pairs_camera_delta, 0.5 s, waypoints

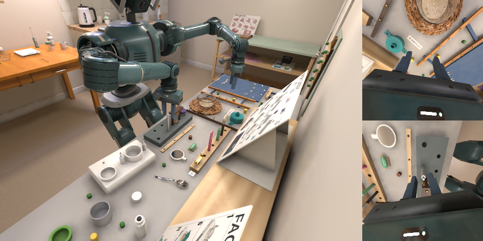R -57 -29 849, -5 81 59, -94 -24 24, 29. L 289 -203 1051, -4 81 58, 8 -58 81, 54. Base. Camera 605, 4 -81 -59

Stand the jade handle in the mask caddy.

R: position x=+85 y=-10 z=-28 rotation rx=-0.3 ry=+4.4 rz=+3.0 grip=+12 | L: position x=+0 y=+0 z=+0 rotation rx=-0.3 ry=-0.2 rz=+0.1 | base forward=+0 left=+1 turn_left=+0.0
